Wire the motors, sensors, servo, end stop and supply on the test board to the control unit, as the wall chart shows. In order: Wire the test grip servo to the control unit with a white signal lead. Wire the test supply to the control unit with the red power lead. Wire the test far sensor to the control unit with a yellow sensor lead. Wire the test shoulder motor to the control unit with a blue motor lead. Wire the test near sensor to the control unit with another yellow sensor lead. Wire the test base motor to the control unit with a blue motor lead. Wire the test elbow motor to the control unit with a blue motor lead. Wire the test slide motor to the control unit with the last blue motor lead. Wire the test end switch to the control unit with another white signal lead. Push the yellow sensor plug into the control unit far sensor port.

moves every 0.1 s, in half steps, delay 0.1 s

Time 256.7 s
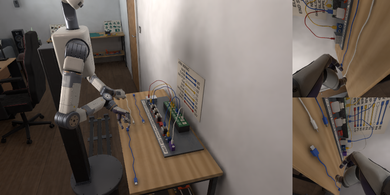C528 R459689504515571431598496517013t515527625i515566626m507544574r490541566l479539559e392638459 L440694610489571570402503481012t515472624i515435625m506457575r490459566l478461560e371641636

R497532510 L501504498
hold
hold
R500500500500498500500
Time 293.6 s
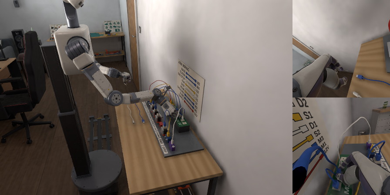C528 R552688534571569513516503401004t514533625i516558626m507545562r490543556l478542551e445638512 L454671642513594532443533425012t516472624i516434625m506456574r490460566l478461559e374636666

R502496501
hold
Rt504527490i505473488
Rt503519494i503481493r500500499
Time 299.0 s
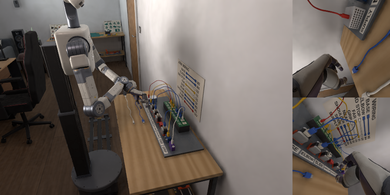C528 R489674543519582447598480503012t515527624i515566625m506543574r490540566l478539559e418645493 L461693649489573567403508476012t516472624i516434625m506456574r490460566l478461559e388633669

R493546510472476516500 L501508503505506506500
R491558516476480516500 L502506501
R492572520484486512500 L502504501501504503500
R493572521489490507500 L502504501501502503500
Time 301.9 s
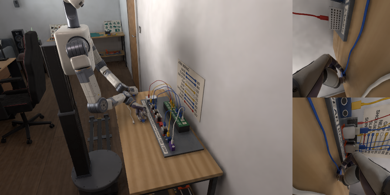C528 R487706549518571431597497522006t514532625i515561627m506543574r490540566l479539559e421646505 L464706649491570570401503484006t514468625i515439626m506456574r490460566l478461559e392636665

R499502497t503515494i503484493m500500497r500500498l500500498 Lt503477491i504522490r500500497
R498496499t504524490i505476489r500500497l501500497 L501494496t503478492i503521491m500500497l501499497
R499484504t504525490m500500497 L502482494t503481493i503518493m500500497r500500497
R499464510t503521492i504480492m500500497r500500497l501501497 L504462489t503484494i503516494m500500497r500500497l500500498
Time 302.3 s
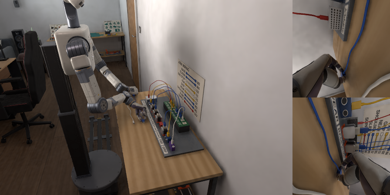C528 R486706549518571431597497522003t514533624i516559625m507544572r490540564l479539558e420646505 L464706649491570570401503484004t514467624i516441625m506456571r490459563l479460557e392636665

R498448512503502499500t502514496i502487496m500500497r500500497 L505446485499498497500t502490497i502510497m500500497r500500497l500500498
R500440508510508495500t502511497i502489497m500500497l500500498 L506440481493492489500m500500497r500500497l500500498
R502440501518514489500i501489496m500500497r499500497l500500498 L508442480489486482500m500500497l500499498
R506450494524520484500m500500497l500500498 L510452480484480478500m500500497r500499497l500499498
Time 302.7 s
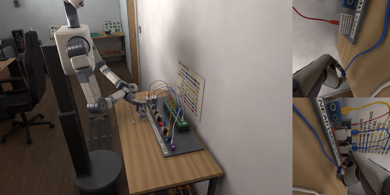C528 R486697551517572433598495520004t514533624i516560626m507544568r491540561l479540555e420646504 L465697646491572569402505482004t514467624i516440625m506456568r490460560l479460554e391635666

R507464490526522483500m500500497r500501497l500501498e493498487 L510464482482476476500
R509472486526522483500 L511472485483476474500m500500497l500499498
R509474486526522483500m500501497l500501499 L511474485483478474500m500499498r499499499
R509474486526524483500r499501499l500501499 L509474486481478473500e497508489
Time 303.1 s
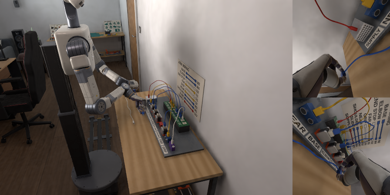C528 R487689550517581444598482504004t514533624i516560625m507544565r490541557l479541552e418646501 L467689642495581559407518467005t514467624i516440625m506456564r490459557l478459552e390636664

R509474486526522483500 L507474485481476473500
R509474486526522483500 L509474484483476474500
R507474485526522483500r500501499 L509474484483478474500
R509474484526522483500 L509474486482478476500
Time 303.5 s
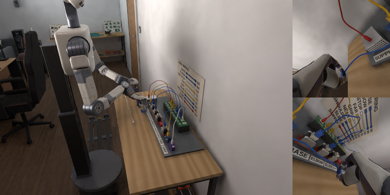C528 R489684548519588458595472485005t514533624i516560625m507545563r490542557l478542551e415646499 L469684638502588548419529450005t514467624i516440625m506455563r490458556l478458551e389638661

R507474485528522484500 L509474486480478475500
R507476485526522483500 L509476486481476473500
R506480487526522483500 L507480485483476474500
R508484488526524483500 L507484483483476474500
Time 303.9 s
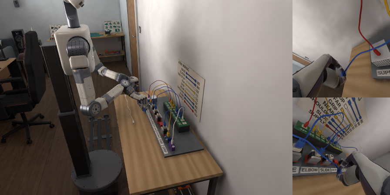C528 R491679545524593471588467465005t514533624i516560625m507545563r490542556l478542551e411647498 L471679635511592537433535434005t514467624i516440625m506455563r490458556l478458551e388640657

R509486490528524484500 L507486483481478473500
R509492492526522483500 L507492483481478473500e494508477
R507494492526522483500e490500499 L507496485483478474500
R507494492526522483500e501498490 L507496483483476474500
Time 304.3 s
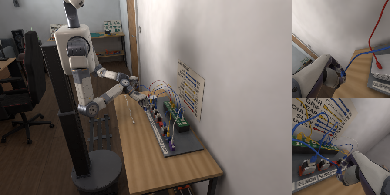C528 R493677544531594485577466446005t514533624i516560625m507545563r490542556l478542551e407647498 L473677632523593528452536420005t514467624i516440625m506455563r490458556l478458551e386642652

R507496490526522483500e507498485 L505496483483476474500
R509496492528522484500e500498492 L506496481481476473500
R509496492528522484500e491500501 L505498483480478475500
R506496494526522483500 L507496483480478475500
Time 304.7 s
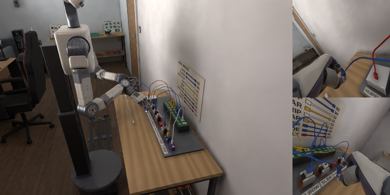C528 R495676542541591497563469429005t514533624i516560625m507545563r490542556l478542551e407647496 L475676628536591522472533410005t514467624i516440625m506455563r490458556l478458551e385645646

R506498494526522483500 L507496485483478474500
R506498494528522484500e496500499 L505498483483478474500
R509496492528522484500e507498490 L506498481481478473500
R509496492526522483500e504498495 L508498481481476473500
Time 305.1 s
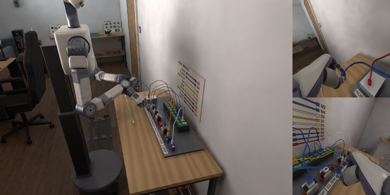C528 R496675542551586507548478415005t514533624i516560625m507545563r490542556l478542551e405647497 L477675625549586517491524403005t514467624i516440625m506455563r490458556l478458551e384646640

R511498493526522485500e496500505 L508498481481476473500
R518498497526522485500e508502507 L505498483481478473500
R531498501526522485500e525502506 L510498482482478476500
R550506509523518486500e545500510 L525504480484480478500
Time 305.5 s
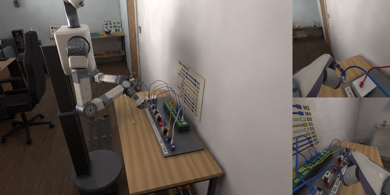C528 R499674540562578513533490406005t514533624i516560625m507545563r490542556l478542551e405647497 L479674621561577515510511401005t514467624i516440625m506455563r490458556l478458551e383647633

R561520513518514491500e560496508 L539510481488484484500
R551526510510508495500e550496507 L542512486493492489500
R528526504t502514496i502487496e526498504 L534510492
R508516502t502517495i502484495
